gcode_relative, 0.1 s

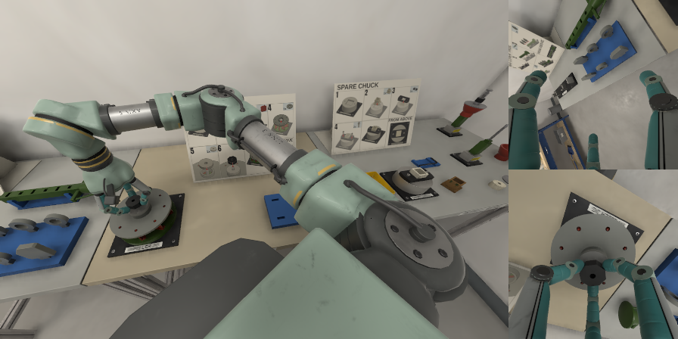R 504 39 118, 0 0 -100, 56 83 0, 32, tips 0 -24 146, 21 12 146, -21 11 146. L 470 335 269, 63 17 -76, -42 -75 -51, 142, tips 0 82 147, 71 -41 147, -71 -41 147. Base. Head -40 46. Camera 89 -49 518, 54 -45 -72, -64 -77 0

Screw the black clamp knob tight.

T1 G91 G1 X0.0 Y0.0 Z0.0 A0.2 B-0.1 C0.8 S17.1
T1 M100 (thumb) 0.0 -7.7 3.4
T1 M100 (index) 9.3 4.0 5.4
T1 M100 (middle) -7.9 6.0 5.4
